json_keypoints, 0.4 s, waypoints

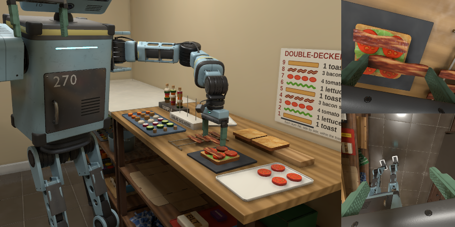R 359 -240 468, 0 0 -100, 0 -100 0, 110. L 518 312 74, 0 -1 -100, -95 32 0, 101. Base. Camera 1132 -589 457, -66 71 -25, 73 68 0
{"right": {"points": [358.1, -239.6, 587.7, 358.6, -174.6, 467.7, 358.8, -304.6, 467.7]}, "left": {"points": [518.3, 313.2, 194.1, 460.4, 331.8, 74.2, 575.3, 293.0, 74.0]}, "base": [0.0, 0.0, 0.000]}

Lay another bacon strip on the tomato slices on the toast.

{"right": {"points": [359.1, -239.9, 586.9, 359.4, -174.9, 466.9, 359.5, -304.9, 466.9]}, "left": {"points": [555.6, 305.4, 185.7, 498.3, 323.3, 65.7, 612.3, 285.8, 65.7]}}
